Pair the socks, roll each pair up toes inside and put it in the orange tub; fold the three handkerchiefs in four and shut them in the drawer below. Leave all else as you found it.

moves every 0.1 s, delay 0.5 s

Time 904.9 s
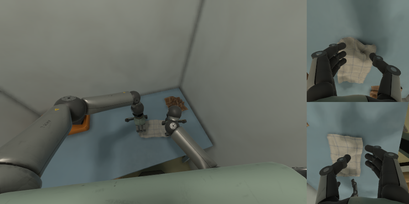C553 R529688332498600502515502401035t500473645i523526646m500526646r477526646e570639256 L479697345500600500485500599059t500539645i523463646m500462646r477462647e425589309 E494553

R499499499
hold
R500499500
R501500501501498499500
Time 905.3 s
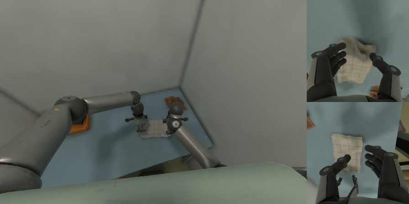C553 R530682332498600502515502401035t500473645i523526646m500526646r477526646e573638258 L478697345500600500485500599059t500539645i523463646m500462646r477462647e425589309 E494553

R503501503503496498500
R504502506505494497500
R505502508507492495500
R505502510508490494500
R506502512510488494500
R505502514511486493500
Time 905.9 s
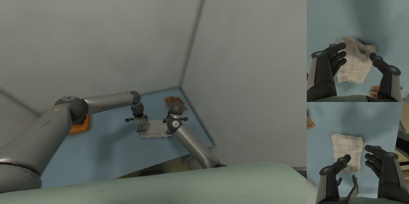C553 R530682333498600502517502401035t500473645i523526646m500526646r477526646e574638259 L479697345500600500485500599059t500539645i523463646m500462646r477462647e425590309 E494553

R503502515512484492500
R501501517513481492500
R499500517514478491500
R494500515515477491500
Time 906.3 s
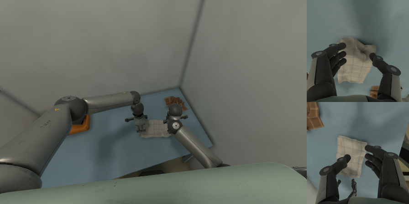C553 R532683336503599510527509404035t500473645i523526646m500526646r477526646e577638259 L479697345500600500485500599059t500539645i523463646m500462646r477462647e425590309 E494553

R490500514516475492500e516496496
R485500511516472492500
R480499506516470492500
R474500500516468493500
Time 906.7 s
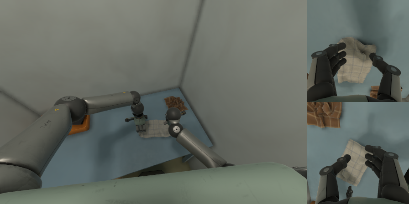C553 R534684344510595531553521418036t500473645i523526646m500526646r477526646e582637259 L479697345500600500485500599059t500539645i523463646m500462646r477462647e425589309 E494553

R469502492515467494500e520492496
R465504483515465495500e523490498
R464505474515463496500
R463507462514463498500
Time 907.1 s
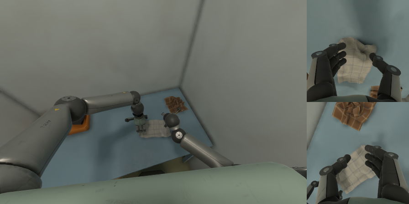C553 R530685352505584555583527451036t500472645i523526646m500526646r477526646e589634258 L479697345500600500485500599059t500539645i523463646m500462646r477462647e425589309 E494553

R463508450512462500500
R461508439512457500500
R458505439516450495500
R459504449522446489500
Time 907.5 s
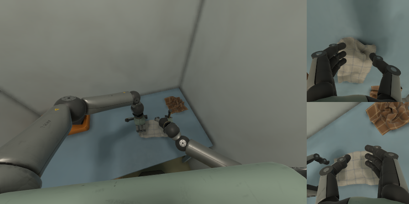C553 R517685350481570569597523503036t500472645i523526646m500526646r477526646e598631256 L478697345500600500485500599059t500539645i523463646m500462646r477462647e425589309 E494553

R466505459526446486500
R477507463526448487500
R488508466526449488500
R498507477527452488500
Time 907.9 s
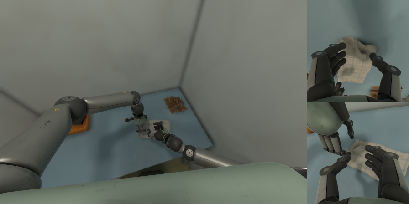C553 R499688330443557559578515561036t500472645i523526646m500526646r477526646e608626255 L478697345500600500485500599059t500539645i523463646m500462646r477462647e425589309 E494553

R503506492528455488500
R505504503526459488500
R504501505520467489500e482483542
R501497502511476490500e482481539
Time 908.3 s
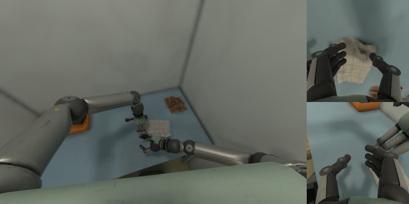C553 R484691309420556521509476597036t500472645i523526646m500526646r477526646e608622269 L478697345500600500485500599059t500539645i523463646m500462646r477462647e425589309 E494553

R501495499506482490500e481478538
R506495500505486489500e483476535
R511496503506487488500e483475533
R515498507506488488500e484473531
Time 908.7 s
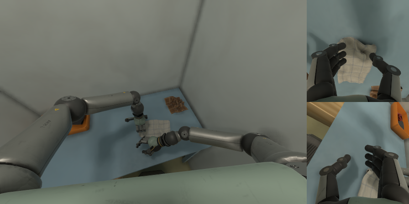C553 R485694303424565495450448570036t500472645i523526646m500526646r477526646e604615287 L478697345500600500485500599059t500539645i523463646m500462646r477462647e425589309 E494553

R519498510506489488500e484473528
R521498512507490487500e485472525
R523497514507491487500e486472522
R525496517507492488500e487473519
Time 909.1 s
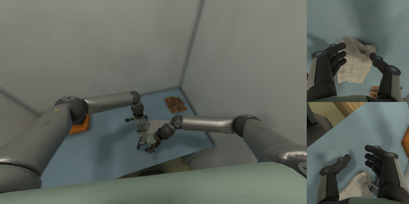C553 R487693304441579482422450536036t500472645i523526646m500526646r477526646e597607302 L479697345500600500485500599059t500539645i523463646m500462646r477462647e425590308 E494553

R525495518506493488500e488475516
R524494518506494489500e488474515
R524494518506495489500e489476513
R524494518506496490500e490479510
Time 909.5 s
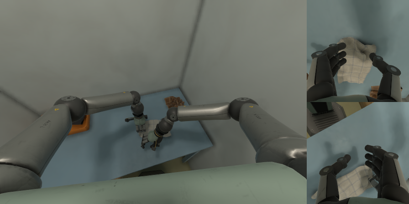C553 R494692308457588481410461520036t500472645i523526646m500526646r477526646e591594314 L479697345500600500485500599059t500539645i523463646m500462646r477462647e425589308 E494553

R521493517506497491500e491479509
R519492516505497492500e492483507
R517493513504497493500e494487505
R514494511504498494500e493487505
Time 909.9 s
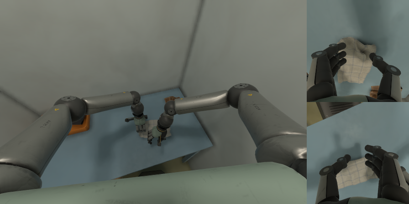C553 R507690317478597488402478504036t500472645i523526646m500526646r477526646e587583321 L479697344500600500485500599059t500539645i523463646m500462646r477462647e425589308 E494553

R510494509503499495500
R508495506502499496500
R505497503
R502499501
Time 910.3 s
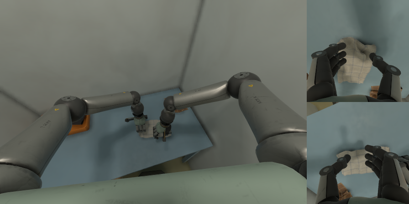C553 R517688325492600495400492498036t500472645i523526646m500526646r477526646e584574325 L479697344500600500485500599059t500539645i523463646m500462646r477462647e425589308 E494553

hold
R500499499
hold
hold
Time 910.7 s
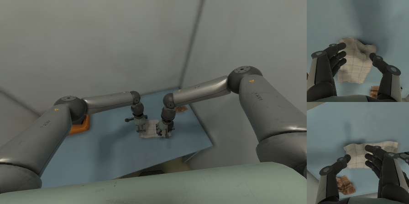C553 R522685329499600499400499495036t500472645i523526646m500526646r477526646e582569326 L479697344500600500485500599059t500539645i523463646m500462646r477462647e425589308 E494553

R500501499
R500504499e497504501 L500498499e501501502
R500509499e497509501 Le499503503
R499513499e498514501 Le497507503
R499515499e499516500 Le497508503
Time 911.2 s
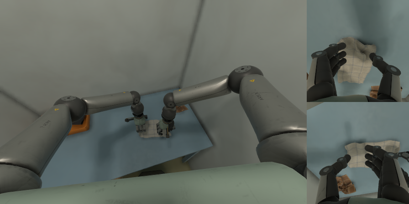C553 R523685330500600499400500495036t500472645i523526646m500526646r477526646e582569326 L479697344500600500485500599059t500539645i523463646m500462646r477462647e425589308 E494553

R500516499e499517500 Le497509503
R500516499e500518500 Le497509503
R500515499e500517500 Le497509502
R500513499e499515500 Le498508502
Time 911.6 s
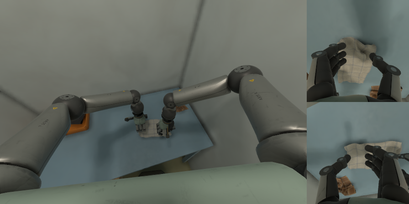C553 R523686330500600499400500495036t500472645i523526646m500526646r477526646e582568326 L478694344500600500485500599059t500539645i523463646m500462646r477462647e424587309 E494553

R500511499e499512500 L500500498e500506502
R500506499e499508500 Le501504502
R500502499
hold
